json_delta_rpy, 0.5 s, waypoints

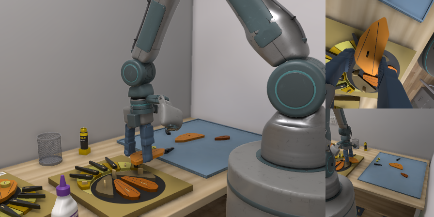R 367 226 80, -10 -4 -99, -94 -31 11, 61. Base. Camera -544 662 472, 86 -46 -24, -47 -88 0

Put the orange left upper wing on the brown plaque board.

{"arm": {"position": {"x": -45.8, "y": 94.7, "z": -5.8}, "rotation": {"roll": 0.3, "pitch": 0.4, "yaw": 47.3}, "grip": 0.57}, "base": {"forward": 0.1, "left": 0.1, "turn_left": 0.0}}
